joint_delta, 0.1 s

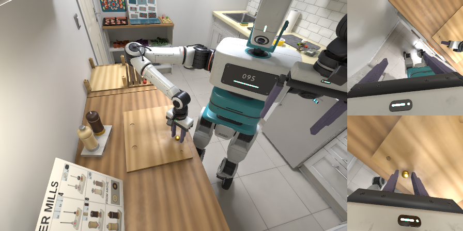R joints 101 57 -119 135 -100 72 91, 310 -219 36, 0 0 -100, -23 -97 0, 45. L joints 145 34 -105 102 137 -99 65, 345 140 382, 0 0 -100, 0 -100 0, 128. Torso joints 392. Base. Camera 790 -38 719, -64 -28 -71, -44 90 4

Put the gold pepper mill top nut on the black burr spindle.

R492501496500488495504500 B500500500
